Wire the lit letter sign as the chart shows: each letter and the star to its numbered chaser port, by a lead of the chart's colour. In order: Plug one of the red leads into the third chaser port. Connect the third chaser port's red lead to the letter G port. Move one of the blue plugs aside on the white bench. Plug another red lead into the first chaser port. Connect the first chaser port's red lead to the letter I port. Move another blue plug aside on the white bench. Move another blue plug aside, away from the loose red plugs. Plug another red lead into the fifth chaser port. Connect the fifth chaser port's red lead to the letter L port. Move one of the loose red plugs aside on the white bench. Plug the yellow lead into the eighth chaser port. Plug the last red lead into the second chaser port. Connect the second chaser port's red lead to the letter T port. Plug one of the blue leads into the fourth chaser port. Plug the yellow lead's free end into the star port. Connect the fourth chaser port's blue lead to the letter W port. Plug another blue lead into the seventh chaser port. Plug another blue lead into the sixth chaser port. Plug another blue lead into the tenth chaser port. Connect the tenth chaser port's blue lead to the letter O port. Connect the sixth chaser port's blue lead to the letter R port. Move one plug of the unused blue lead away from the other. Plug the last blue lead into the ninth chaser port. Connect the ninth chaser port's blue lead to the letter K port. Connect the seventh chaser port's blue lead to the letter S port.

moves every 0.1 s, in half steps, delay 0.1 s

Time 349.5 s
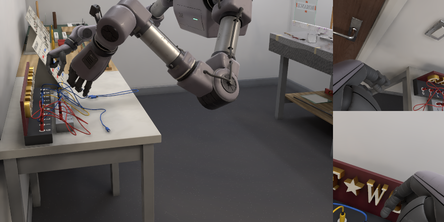C519 R373616707495591460404485478010t515529624i522564625m505544574r489540566l473537560e477563754 L446567532499546589578445529096t515512623i526395624m505394625r484394622l460398603e533578517

R565500427516450522500
R561502429515452522500
R562504430515450524500
R559504434513450525500
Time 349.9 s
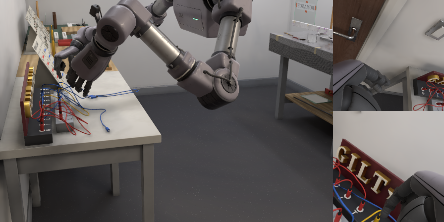C519 R388616691492595471424475440010t515529624i522564625m505544574r489540566l473537560e481561757 L446567532499546589578445529096t515512623i526395624m505394625r484394622l460398603e533578517

R556508439512448526500
R550510445511450524500
R541512455508454523500
R530514466506458521500
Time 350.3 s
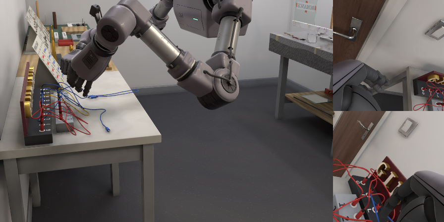C519 R399617679484596475455471415010t515529624i522564625m505544574r489540566l473537560e484565755 L446567532499546589578445529096t515512623i526395624m505394625r484394622l460398603e533578517

R523514475505462519500
R516514486504470516500
R508514493502476512500
R503510497501484508500
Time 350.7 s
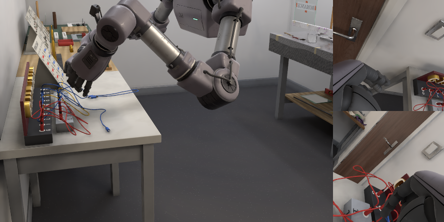C519 R403620674478594474480469407010t515529624i522564625m505544574r489540566l473537560e484570752 L446567532499546589578445529096t515512623i526395624m505394625r484394622l460398603e533578517

R502506499500492504500
hold
hold
hold
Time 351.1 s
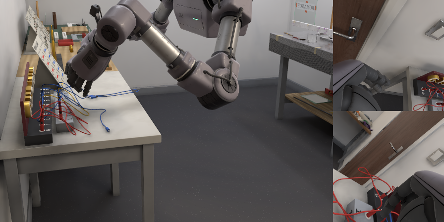C519 R403621674476593472488469406010t515529624i522564625m505544574r489540566l473537560e484571751 L446567532499546589578445529096t515512623i526395624m505394625r484394622l460398603e533578517

B500497498
B501488491
B501475482
B502461471
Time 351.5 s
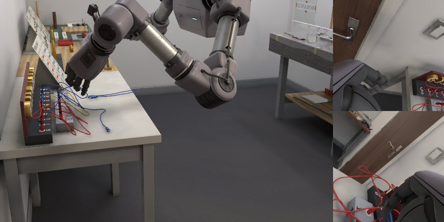C519 R403622678475593473487469406010t515529624i522564625m505544574r489540566l473537560e484571754 L444567535500546589579445528096t515512623i526395624m505394625r484394622l460398603e531578519

R498498505 B502449463
B502441457
B501437453
B501437452
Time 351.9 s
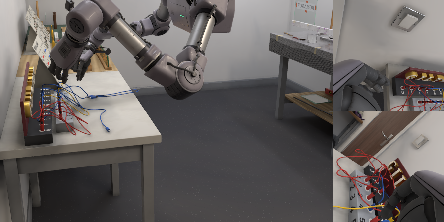C519 R399621713472593476477469408010t515529624i522564625m505544574r489540566l473537560e489571776 L424567567510546588581445519096t515512623i526395624m505394625r484394622l460398603e511578538

B502437453
B502444458
B502453465
B501464473
